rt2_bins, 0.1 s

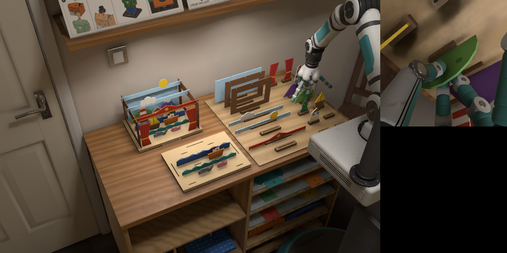R 603 -163 72, 0 0 -100, 100 0 0, 3, tips 0 -9 148, 108 -35 133, 7 8 150, -7 8 151, -113 -37 129. Base. Camera -556 977 1213, 69 -31 -66, -44 -90 -3

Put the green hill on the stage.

0 128 128 130 128 128 128 255 128 131 126 126 129 130 127 127 125 129 127 125 130 128 130 128 128 128
